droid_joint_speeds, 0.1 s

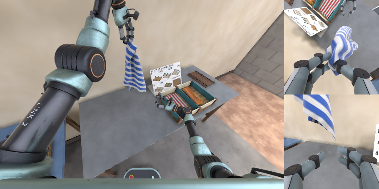R joints 12 9 72 94 -54 -3, 619 -123 243, 61 78 -12, 79 -62 0, 26, tips 0 -22 146, 12 21 147, -12 21 147. L joints 97 -13 34 7 -114 -10, 693 72 666, 26 -14 -95, -86 42 -30, 0, tips 0 7 145, 12 -7 145, -12 -4 147. Torso joints 872. Base. Head 0 48. Camera 131 -1 852, 67 0 -74, 0 -100 0

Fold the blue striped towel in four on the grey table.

[0.00, -0.13, -0.04, 0.23, 0.14, -0.26, 0.79, 0.000, 0.000, 0.000, 0.000, 0.000, 0.000, 0.000, 0.000, 0.000, -0.03, 0.00, 0.23, -0.03, -0.10, -0.01, 1.00, 0.000, 0.000, 0.000, 0.000, 0.000, 0.000, 0.000, 0.000, 0.000, -0.001, 0.000, 0.000, 0.00, 0.00, 0.00]
